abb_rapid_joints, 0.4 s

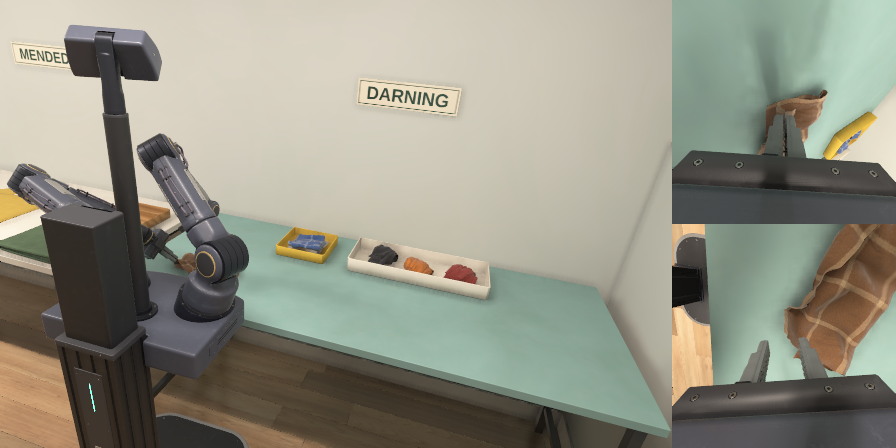R joints -74 66 -50 111 -131 -42 74, 352 26 81, 0 0 -100, 97 24 0, 36. L joints 72 58 51 124 -108 14 132, 426 226 38, 47 -46 -75, 82 -10 57, 2. Torso joints 558. Base. Camera -830 -722 861, 89 22 -40, 27 -96 8
T_ROB_R: MoveAbsJ [-73.9,66.3,-49.8,111.1,-131.1,-41.5,73.6], vmax, fine, tool0;
T_ROB_R: g_MoveTo 36.1;
T_ROB_L: MoveAbsJ [72.2,58.1,50.5,123.9,-107.5,14.3,131.9], vmax, fine, tool0;
T_ROB_L: g_MoveTo 2.0;
Set_torso [558.1];
Set_base [0.0,0.0,0.0];

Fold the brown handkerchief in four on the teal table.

T_ROB_R: MoveAbsJ [-70.8,69.7,-45.9,109.5,-129.6,-37.7,68.7], vmax, fine, tool0;
T_ROB_L: g_MoveTo 3.9;
